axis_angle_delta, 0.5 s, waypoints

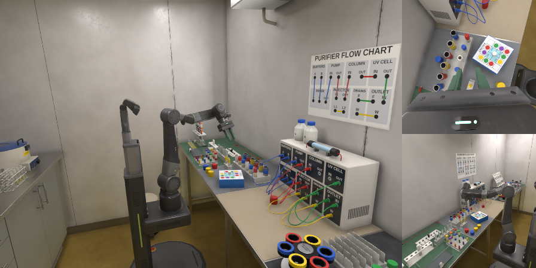R 515 9 265, 25 -44 -86, -94 -33 -10, 32. Base. Camera -119 -1453 683, 27 94 -23, 96 -28 -4

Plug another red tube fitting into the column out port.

position: 0.0 0.1 0.0
base: 0.3 13.4 0.1
